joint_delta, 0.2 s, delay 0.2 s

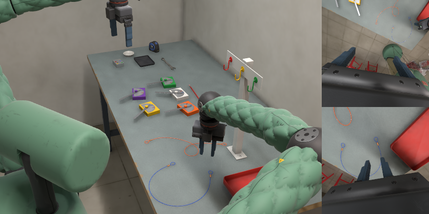R joints 109 -2 -110 88 -69 71 -140, 683 288 140, 0 0 -100, 68 -74 0, 30. L joints 16 125 1 106 128 -98 13, 514 605 517, 0 0 -100, 0 -100 0, 110. Torso joints 581. Camera -6 -544 1010, 43 73 -53, 86 -52 -1

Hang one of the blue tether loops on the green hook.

R440482467459456470413500 L501500500500501499500500
